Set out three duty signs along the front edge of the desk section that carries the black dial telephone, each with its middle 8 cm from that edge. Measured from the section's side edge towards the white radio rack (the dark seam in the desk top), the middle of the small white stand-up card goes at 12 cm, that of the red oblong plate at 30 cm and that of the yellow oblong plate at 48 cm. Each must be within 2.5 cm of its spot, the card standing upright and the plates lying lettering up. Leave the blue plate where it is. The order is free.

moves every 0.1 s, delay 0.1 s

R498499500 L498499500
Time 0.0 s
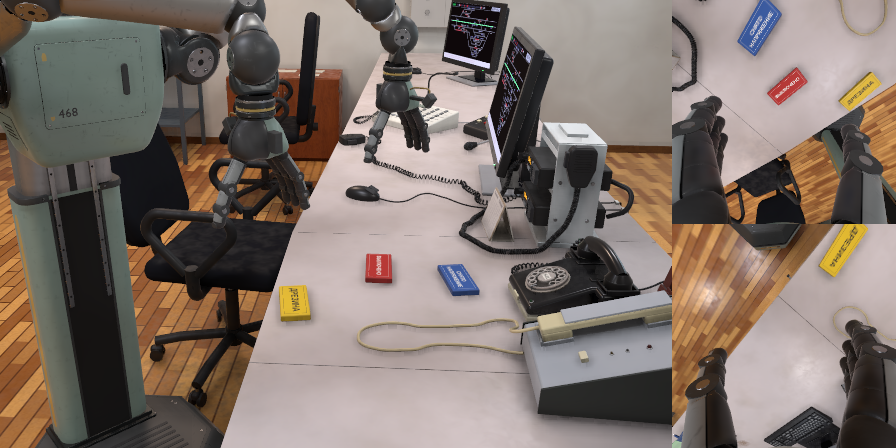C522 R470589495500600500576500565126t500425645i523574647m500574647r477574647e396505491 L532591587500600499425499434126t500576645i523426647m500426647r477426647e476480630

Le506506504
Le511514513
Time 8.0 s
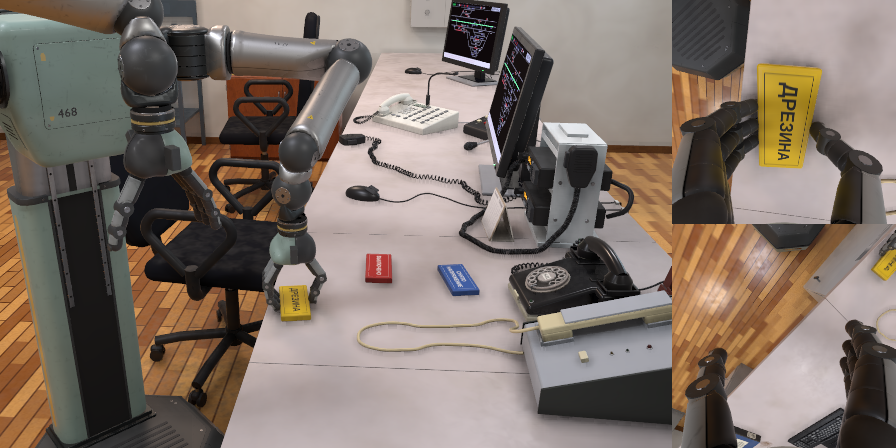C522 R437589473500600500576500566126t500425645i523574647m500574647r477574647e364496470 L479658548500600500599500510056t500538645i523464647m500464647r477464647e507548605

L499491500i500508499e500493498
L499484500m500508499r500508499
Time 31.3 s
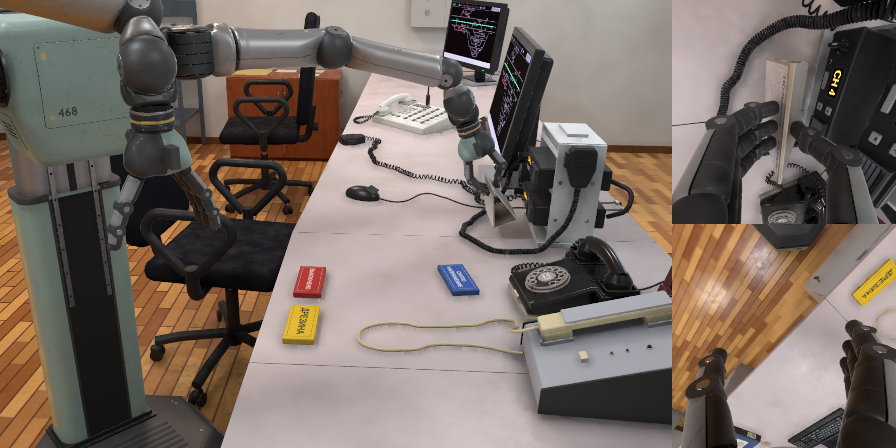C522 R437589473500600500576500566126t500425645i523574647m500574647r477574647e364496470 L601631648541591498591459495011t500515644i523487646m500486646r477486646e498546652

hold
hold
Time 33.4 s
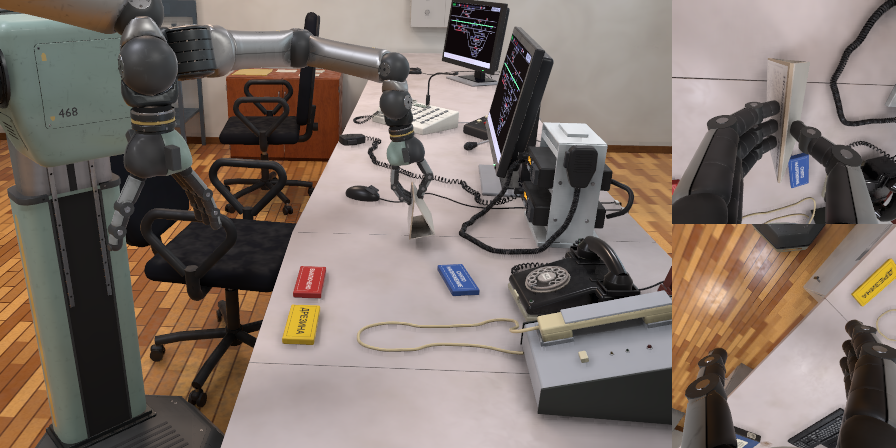C522 R437589473500600500576500566126t500425645i523574647m500574647r477574647e364496470 L545632632521598499597479493011t500515644i523487646m500487647r477486647e474549681

L447501485500500507500e494483506
Re503499501 L447500484500500507500e496483503
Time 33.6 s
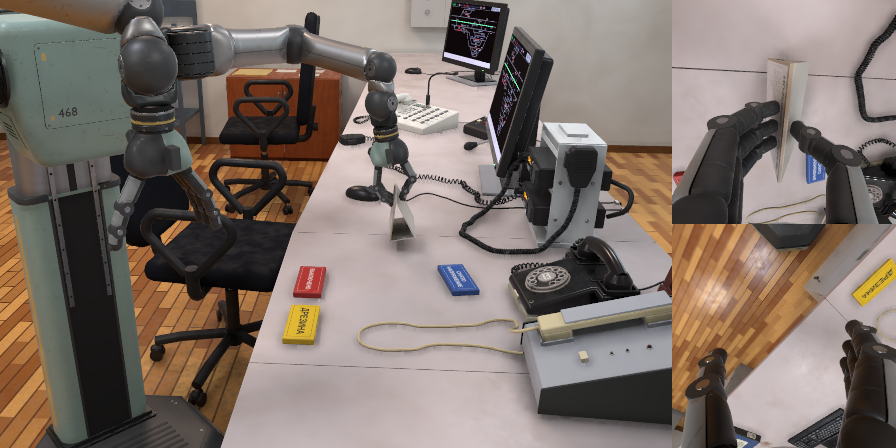C522 R437589473500600500576500566126t500425645i523574647m500574647r477574647e364496470 L533632629517598499598483493011t500515644i523487646m500487647r477486647e472545682

Re502500502 L448500484500500506500e497482502
L447501484500500506500e499481499
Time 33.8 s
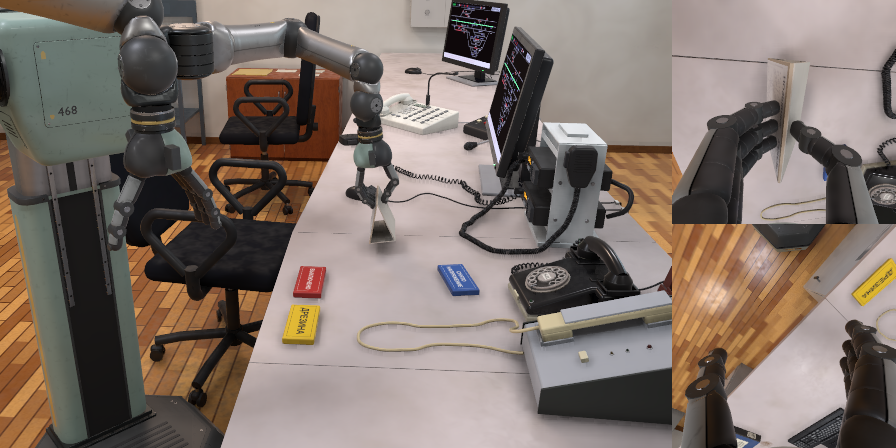C522 R437589473499600500576500565126t500425645i523574647m500574647r477574647e365496470 L522632626513599500599487493011t500515644i523487646m500487647r477486647e471541683

L447500484500500507500e501483498
L448501485500500507500e502490498
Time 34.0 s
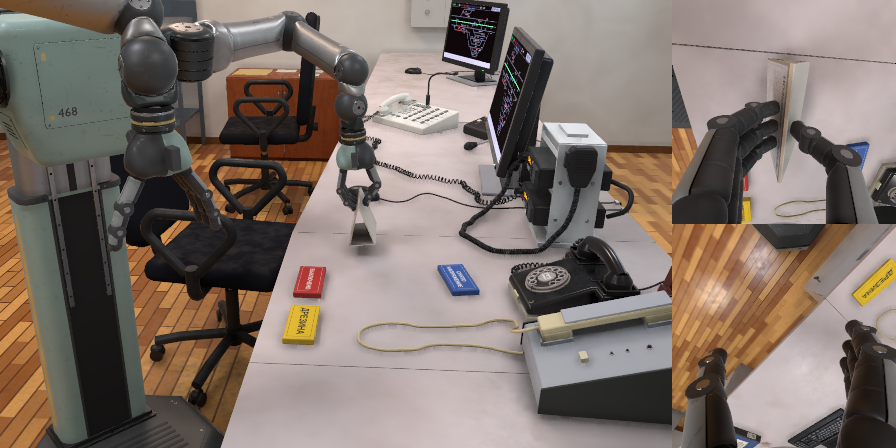C522 R437589473499600500576500566126t500425645i523574647m500574647r477574647e364496470 L510633622509600500599491493011t500515644i523487646m500487647r477486647e470537683

L451503485500501506500e504494497
L462510488500501504500e509495492
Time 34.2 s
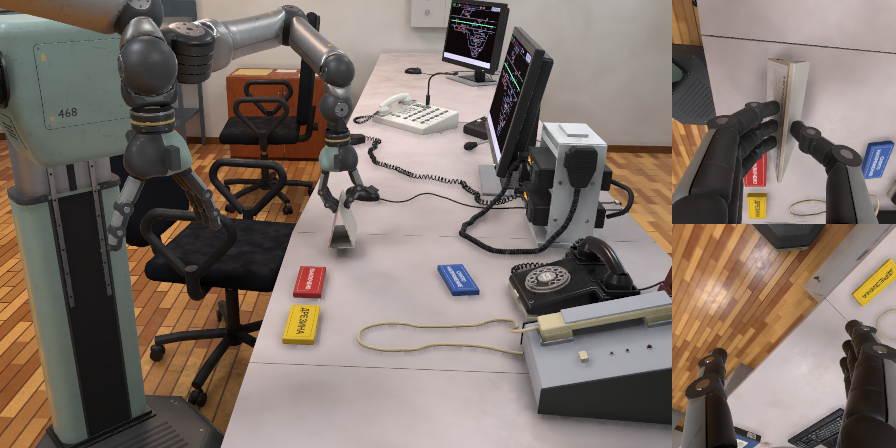C522 R437589473500600500576500566126t500425645i523574647m500574647r477574647e364496470 L499633619504600500600496493011t500515644i523487646m500487647r477486647e471535682

L475518493500500503500
L488519497
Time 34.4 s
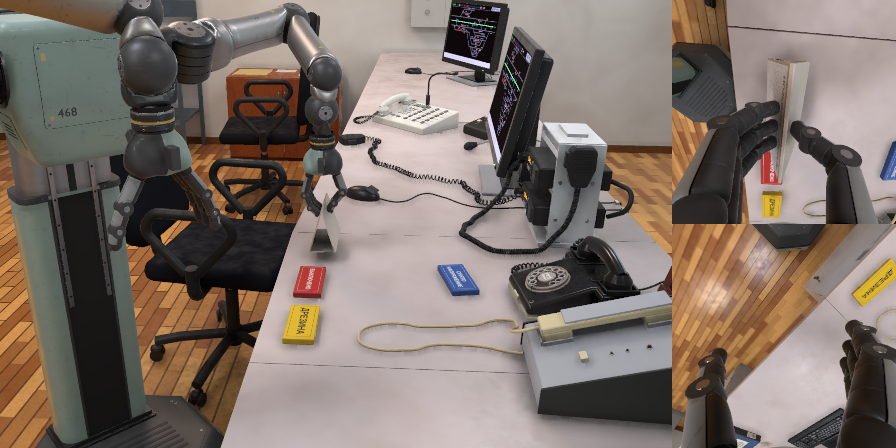C522 R437589473500600500576500566126t500425645i523574647m500574647r477574647e365496470 L492636617501600500600499492011t500515644i523487646m500487647r477486647e473535681

L495516499500500501500
L498508500
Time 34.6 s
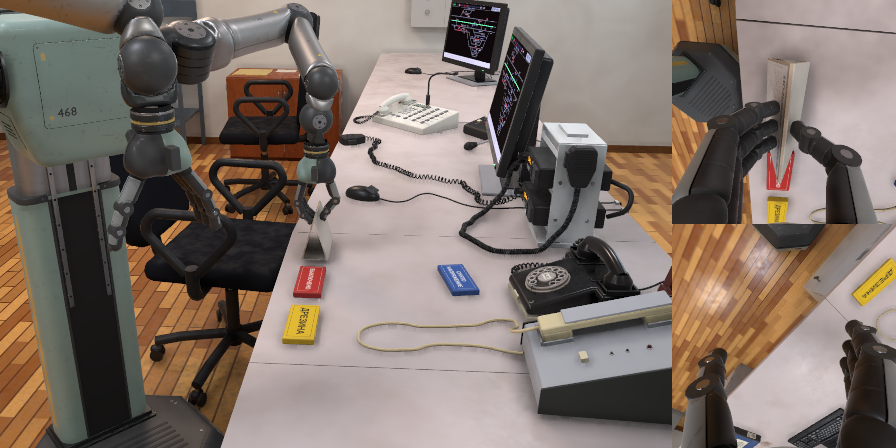C522 R437589473500600500576500566126t500425645i523574647m500574647r477574647e365496470 L490641616500600500600500493011t500515644i523487646m500487647r477486647e475536680

Lt500490496r500505498
hold
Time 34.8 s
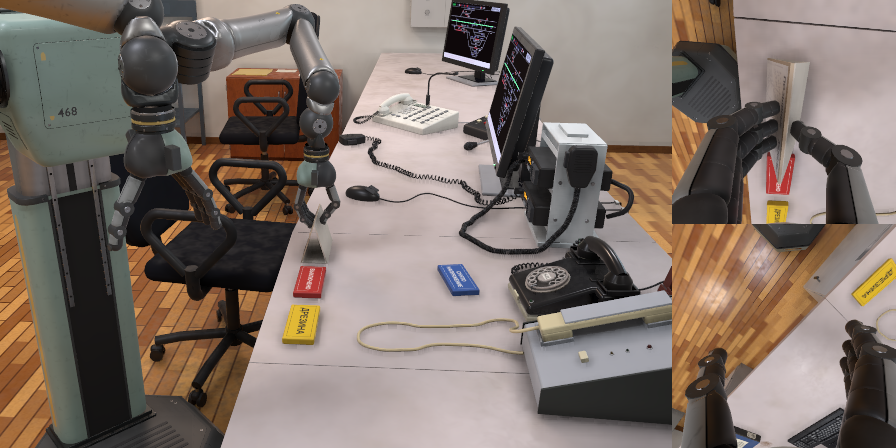C522 R437589474500600500576500566126t500425645i523574647m500574647r477574647e365496470 L490641616500600500600500493011t500515644i523487646m500487647r477487646e475536680

L499503501
hold
Lt500492498i500504499m500505499r500503499
